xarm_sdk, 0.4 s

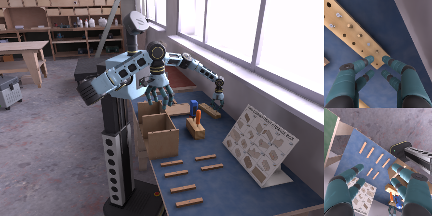R 373 -371 1321, 6 3 -100, -94 34 -4, 60, tips 19 -38 131, 19 38 131, -19 38 131, -19 -39 131. L 503 500 930, 0 0 -100, 100 1 0, 16, tips 19 16 131, 19 -16 131, -19 -16 131, -19 16 131. Base. Camera 718 -1223 1735, -33 84 -43, 93 37 -1
right.set_servo_cartesian([372.7, -371.0, 1321.3, -177.6, 2.7, -109.9])
right.set_gripper_position(454)
right.move_thumb(18.7, -38.1, 131.0)
right.move_index(18.6, 37.7, 131.3)
right.move_middle(-18.6, 38.1, 130.9)
right.move_ring(-18.6, -38.6, 130.8)
left.set_servo_cartesian([502.6, 500.2, 930.4, -179.8, 0.1, 90.5])
left.set_gripper_position(120)
left.move_thumb(18.6, 16.1, 131.0)
left.move_index(18.6, -15.9, 130.9)
left.move_middle(-18.6, -16.0, 131.0)
left.move_ring(-18.6, 15.9, 130.9)
base.move(0.0, 0.0, 0.0)

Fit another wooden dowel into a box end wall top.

right.set_servo_cartesian([372.5, -370.8, 1321.4, -177.6, 2.7, -109.9])
right.set_gripper_position(452)
right.move_thumb(18.6, -38.0, 131.0)
right.move_index(18.6, 38.3, 130.5)
right.move_middle(-18.6, 38.2, 130.7)
right.move_ring(-18.6, -38.8, 130.9)
left.set_servo_cartesian([499.6, 504.4, 910.4, -180.4, 0.0, 90.5])
left.set_gripper_position(124)
left.move_thumb(18.6, 16.3, 131.1)
left.move_index(18.6, -16.5, 131.6)
left.move_middle(-18.6, -16.4, 131.5)
left.move_ring(-18.6, 15.9, 131.6)
base.move(-0.1, 0.0, 0.0)
